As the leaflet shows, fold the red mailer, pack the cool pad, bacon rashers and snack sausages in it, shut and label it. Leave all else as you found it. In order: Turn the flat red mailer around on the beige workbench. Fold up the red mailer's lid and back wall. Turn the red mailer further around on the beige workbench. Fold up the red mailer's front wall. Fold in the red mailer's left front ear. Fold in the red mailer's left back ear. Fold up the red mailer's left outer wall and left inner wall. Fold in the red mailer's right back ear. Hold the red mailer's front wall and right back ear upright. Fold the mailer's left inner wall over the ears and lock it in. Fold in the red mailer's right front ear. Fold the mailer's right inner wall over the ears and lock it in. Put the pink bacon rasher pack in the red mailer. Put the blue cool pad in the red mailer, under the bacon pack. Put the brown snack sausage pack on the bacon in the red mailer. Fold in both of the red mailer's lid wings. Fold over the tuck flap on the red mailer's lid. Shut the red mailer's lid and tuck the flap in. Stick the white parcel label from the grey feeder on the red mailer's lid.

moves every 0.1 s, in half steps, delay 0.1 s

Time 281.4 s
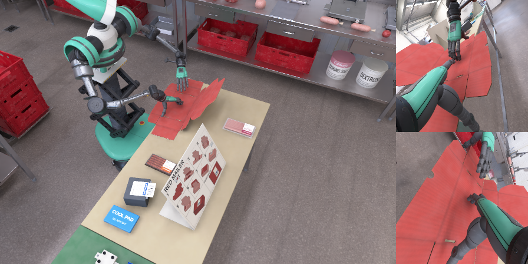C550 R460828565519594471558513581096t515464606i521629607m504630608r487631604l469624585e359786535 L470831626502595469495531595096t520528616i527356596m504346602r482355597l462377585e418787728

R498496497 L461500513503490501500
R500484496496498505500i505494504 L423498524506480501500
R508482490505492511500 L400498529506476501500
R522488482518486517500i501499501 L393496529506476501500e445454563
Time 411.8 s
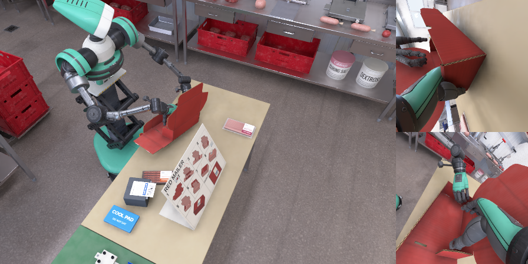C550 R464797521501600502565497576088t515495624i521597627m504599625r487600621l472598605e370773505 L495824554562569461553501585005t512451624i521430624m505431624r488433621l472431609e437793663

L496500493503502501500t500501500i500499500m500499500r500499500l500499500
R500504500 L496500493503504501500t500501500i500498500m500498500r500498500l500498500
R501526506 L499500494502504503500t501501499i500497500m500497500r500497500l500497500
R503552512 L499500494502502503500t501500498i500497500m500497500r500497500l500496500
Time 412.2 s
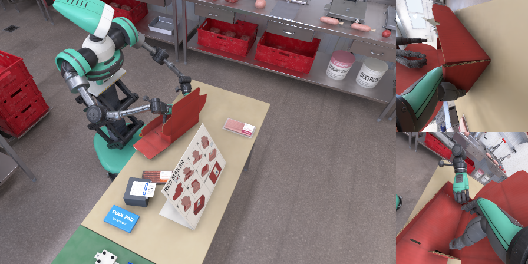C550 R464798521502600502565497576088t515495624i521597627m504599625r487600621l472598605e370774505 L494823553560570462555500584013t511456625i521428625m505429625r487429621l472429609e438792662

R502568515 Lt503508497i500494500m500493500r500495500l500496500
R500568512 L498500497503502501500t504515498m500493501r500494500l500498500
R499562510 Lt504519498m499494500l500501500
R500554507 Lt502512501i499499501m499501500r500502500l500502500
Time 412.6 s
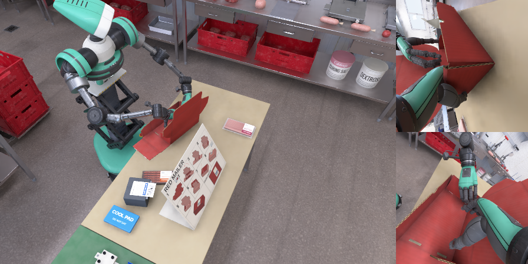C550 R465812523501600503565497576088t515495624i521597627m504599625r487600621l472598605e369779507 L494823552559572462555499583033t515470622i521422625m504421625r487423621l472426609e439792661

R500550504 Lt500507502m500509500r500506500l500505500
R500548500 Lt499505502m500511500r500506500
R500548500 Lt500497500i500503500m501500500r500501500l500497500
R500546500 L500498500t502479494i500511498m500500498
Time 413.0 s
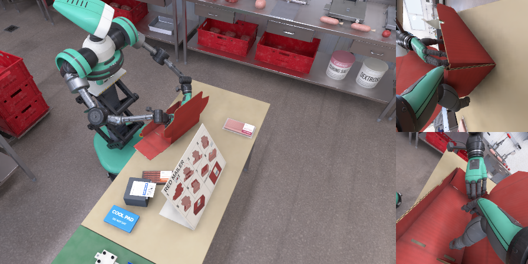C550 R465822524501600502565497576088t515495624i521597627m504599625r487600621l472598605e368782510 L494824552559572462556499583037t515477624i521422626m504427626r487429621l472430609e439792661

R498530501 Lt504464487i500519496m500504498
R500510500 Lt504466485i500521495m500509498
Lt502477489i500521494m500510498
Lt501488496i499517495m500509498r500506500l500506500
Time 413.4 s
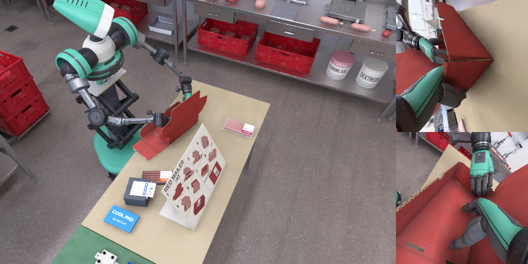C550 R465826524501600502565497576088t515494624i521597627m504599625r487600621l472598605e368783510 L494823552559572462555498583006t517454618i521434624m504431624r487427621l472425609e439792661

Lt500496500i499512497m500507499r500507500l500507500
Lt500499501i499507498m500504499
L498498501t500500501i500502500m500502500r500502500
L497496502t500502502i500500501l500503500
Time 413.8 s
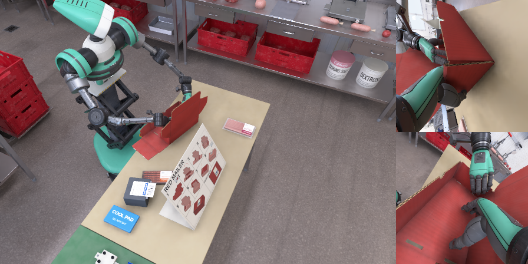C550 R465826524501600502565497576088t515494624i521597627m504599625r487600621l472598605e368783510 L494823552559572462555499583007t516458621i521437623m504435623r487433622l472432609e439792661

R498498501 Lt499504502i500498501m500499501r500499500
L499498503t499505502i500498501r500501500l500503500
Ll500502500
hold
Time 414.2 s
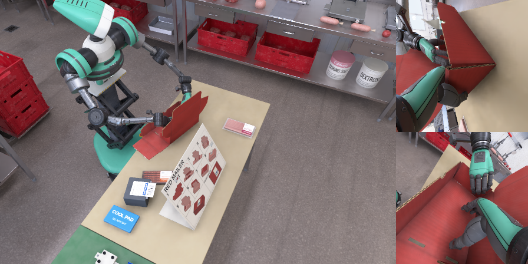C550 R465826524501600502565497576088t515494624i521597627m504599625r487600621l472598605e368783510 L494823553559571462555499583015t515464624i521434625m504433625r487434622l472435609e439792661

hold
R492502510500516500500 Lt501501500m500500501
R485504517500530500500
R483510518500530500500 L499498498500506500500i500500499m500501500
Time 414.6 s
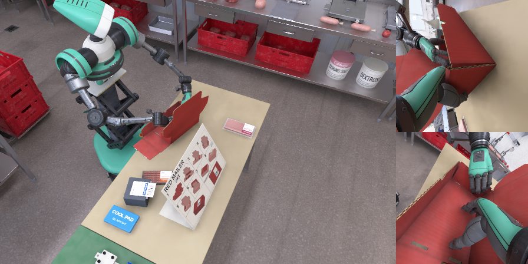C550 R463826526501600502573497568088t515494624i521597627m504599625r487600621l472598605e364786510 L494823553559572462556499583017t515465624i521434625m504433625r487434622l472436609e439792661

R489514512500522500500 L499496498500512500500t500501500i500499500
R494518506 L503496498500516500500
R497522502500504500500 L505496497500516500500
R496522500t505501501 L505496497500516500500
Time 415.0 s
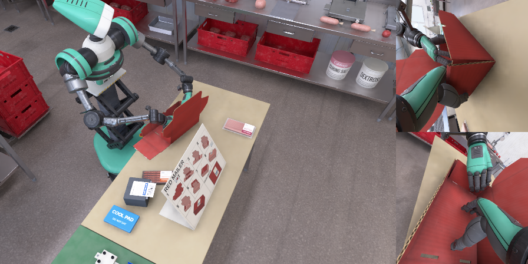C550 R462827527503600501579497561090t511493624i521597627m505598625r487600621l472598605e361787509 L494822552555571456564499577019t516466624i521431625m504433625r487434622l472436609e440790660

Rt506502501i501505498m499501500 L503498498501514502500i500502500
Rt507502501i501506497 L503498498
R496522500 L503498498500504500500
Rt505503501i500506498 L502500499
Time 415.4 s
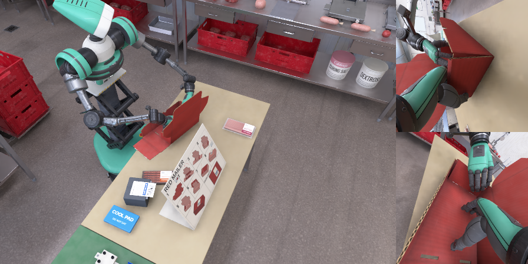C550 R462827527503600501579497561090t511493624i521598626m504599625r487600621l472598605e361787509 L494822552551572453569499573019t516467624i521431626m504434625r487434622l472436609e441790659

Rt505508502i500503499m500499501
Rt504513503i500499500m500498501
hold
L503502498
Rt505516502i500501500m500496500
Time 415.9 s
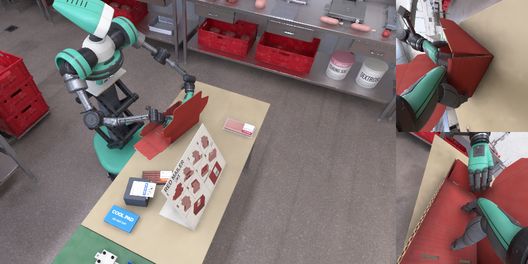C550 R462827527503600501579497561088t510494624i521595627m504599625r487600621l472598605e360787509 L494822552551571452569499572019t516467624i521432626m504434625r487434622l472436609e441790659

Rt505520502i500498500m500495500
Rt505521502
Rt505520503
Rt505514502i500499500m500498501
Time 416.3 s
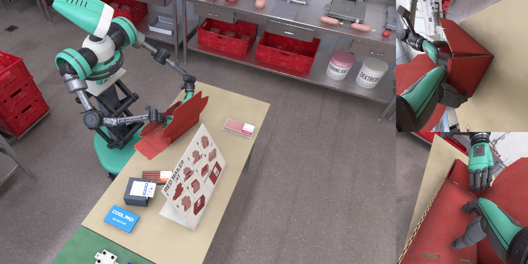C550 R462827527502600501580498560085t511496625i521596627m504597625r487600621l472598605e361787509 L494822552551571452569499572019t516467624i521432626m504434625r487434622l472436609e441790659

Rt504508502i500502500m500500501 L503506498t500495499i500503499
Rt504505501i500504499 L503512498t500491498i500505499m500502500r500501500
Rt504504501i500504499m500501500 L502516499t501487496i500507498m500503499
Rt504503501 L502518499t502487496i500507498r500502500
Rt505506501 L499520498t503486495i500507498m500502499
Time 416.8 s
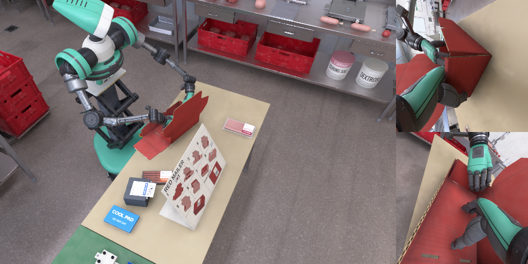C550 R462827527502600501580498560086t510495624i521597627m504596625r487600621l472598605e361787509 L494823552552571452569499573014t514464623i521435625m504436625r487435622l472436609e441790658

Rt505505501 L499522498t504484494i500507498m500502499r500502499
L499528498t504482493i499507498m500503499r500503499
Rt505504501i500504499 L498532497t505479491i499507498m500503499
Rt505503501m500502501 L498534497t505478490i500508497m500503499
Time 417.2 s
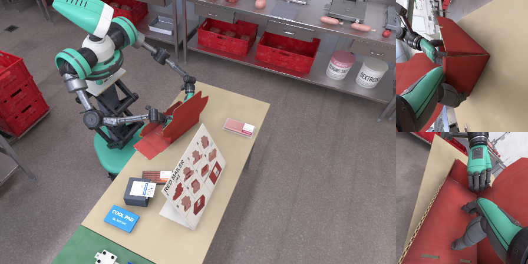C550 R462827527502600501580498560087t510495624i521597627m504596625r487600621l472598605e361787509 L494824552552572453568499574007t513462623i521440623m504439623r487438621l472436609e441790658

Rt505502501i500504499 L498534497r500501500
Rm500502501 L498536497r500501500
Rt505501501 L498536497
Ri500501500m500503500 L498544497i499505498r500501500
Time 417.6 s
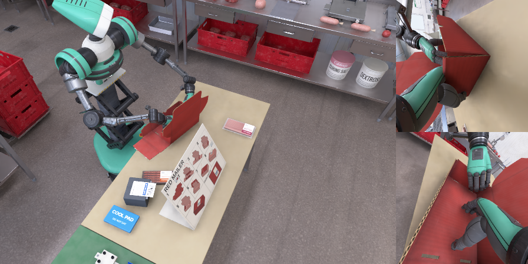C550 R462827527503600501580497561089t510495624i521601626m504596625r487600621l472598605e361788509 L494824552552572455567498574005t512461622i521442623m504440623r487439621l472436609e441790658

L498552497t506479491
Rt505503501m500502500 L498554497r500501500
Rt506506501i500499500 L498548497
Rt506508502i500498501m501499501 L498542497r500501500
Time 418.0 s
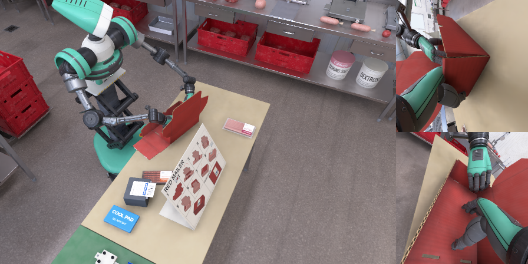C550 R462827528503600500579498561089t509495624i521601626m503598625r487600621l472598605e361787510 L494825552552573455567498575005t511461622i520442623m504440623r487440621l472436609e441790657

hold
Rt506507502 L498538497r500501500
Rt505506502i500501500
Rm500499500
Rt505505501
Rt505509501i500498500m500499500
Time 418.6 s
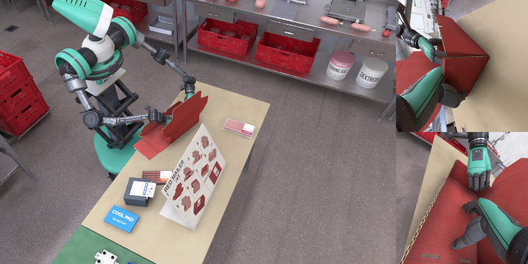C550 R462827527503600501580497561088t510495624i521599626m504598625r487600621l472598605e361788509 L494825552552573455567498574005t511461622i520442623m504440623r487441621l472436609e441790658

Rt505515502i500496501m500497500 L500540496t508470485i500510496m500503499
L501542497t509468483i500512496m500504499r501501500
Rt505512503i500501500m500498501 L502542499t509466482i500513495m500505498r501503499l500502500
Rt505508502i500502500m500500501 L503544501
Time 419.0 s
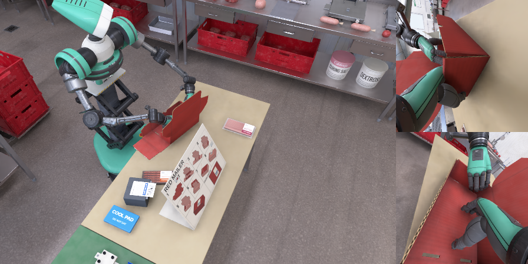C550 R461827527502600500580498560084t510497625i520596627m504597625r487600621l472598605e360787509 L494825552552573455567498574004t511461622i520442623m504441623r488441621l472437609e441790657

Rt505506501i500503499 Lr500503499
Rt505507501i500501499
Rt505509502i500501500
Rt505508502 L503546501r500503499
Rt505507502i500503499
hold
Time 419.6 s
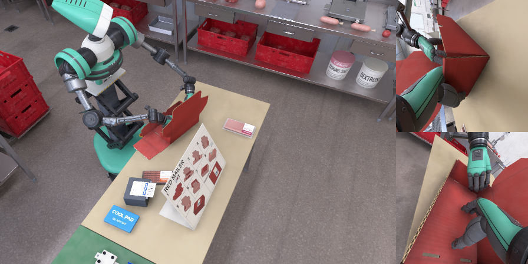C550 R461827527503600501580497560084t510497625i520596627m504597626r487600621l472598605e360788509 L494825552552573455567498575004t511460622i520442623m504441623r488441621l472438609e441790658

Rt505508502
Rt505510502i500502500
Rt505511502i500502500m500499500
Rt505513502i501500500 L503542501t509465481i500514494m501505498
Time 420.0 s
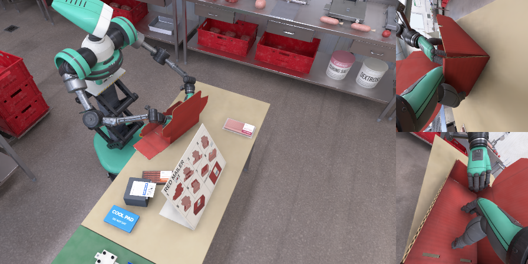C550 R461827527503600501580497560084t510497625i520596627m504596626r487600621l472598605e360788509 L494825552552573456567498575004t511460622i520442623m504441623r488441621l472438609e441790658

L504536502
Ri500499500 L504530502
L504524502
Ri500501500 L507520503
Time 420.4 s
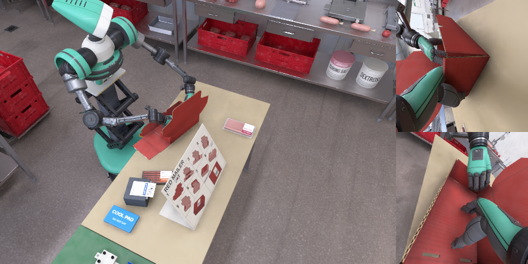C550 R462827527502600501580498561083t510497625i521594628m505596625r487600621l472598605e360788509 L494824552552573456567498574003t511460622i521442623m504441623r487441621l472438609e441790658

Rt505512501 L507518503
hold
hold
Rt505509502i500502499m499500500 L505518504
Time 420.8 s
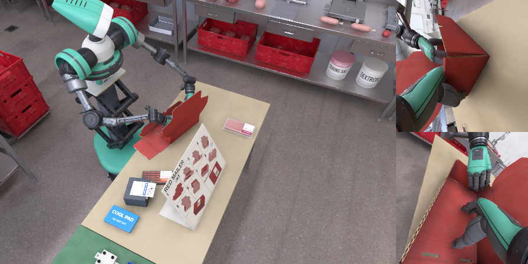C550 R462827527502600501579498561084t510497624i521595627m505597625r487600621l472598605e360788509 L495824552552573455567498574003t512460622i521441623m505441623r487441621l472438609e441790658

Rt505506502i500503499
Rt504504501i500505498m499501500
Rt504503501
Rt504504501
Rt504503501 L505526504t507471485i499512495m500505498
Ri500506498 L505538504t506474487i499510496m500504498
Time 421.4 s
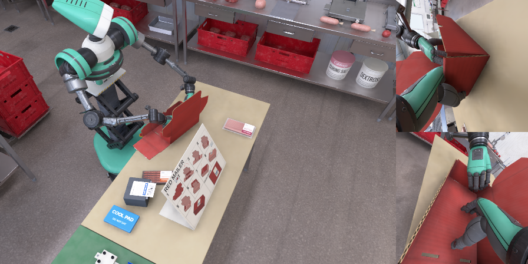C550 R462827527502600501579498561084t511496624i521594627m504596625r487600621l472598605e361787509 L495824552552573455567498574003t512459622i521441623m505440623r487441621l472438609e441790658

Rm500502500 L505548504t506477489i499509497m500503499r500503499
L505554504t506478490i500507497m500502499r500502499
Rt505503501 L505554504t506480492i500507498
Rt505505501i500504499 L506552506i500506498m500501500
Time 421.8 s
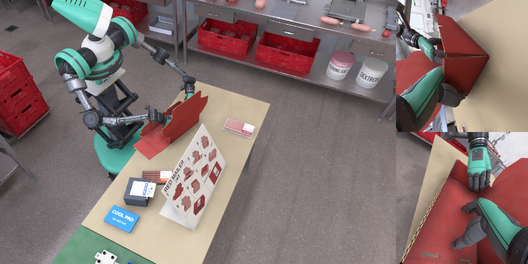C550 R461827527502600501580498561085t510496624i520596627m504598625r487600621l472598605e361787510 L495825552552573456566498575004t511460622i520441623m504440623r487441621l472438609e441790658

Rt505506501i500503499m500499500 L506550506t506481492
L506548506r501501500
Lt506482493
Rt505504501i501504499 Li500505498
Rt505503502i501505499m500500501
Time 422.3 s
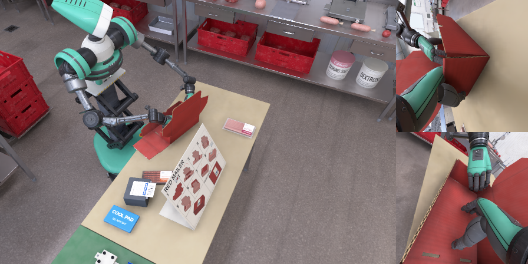C550 R461827527502600501580498561085t510496624i520595627m504598625r487600621l472598605e361787509 L494825552552573456566498575005t511460622i520441623m504440624r488440621l472438609e441790658

Rt505502501
Rt505501501i500505499m500501500 Lt506483493
R503496498t505506501i499500500m500499500 L505546504
R503448498t505511502i500497501m500498500e500482481 L504542502
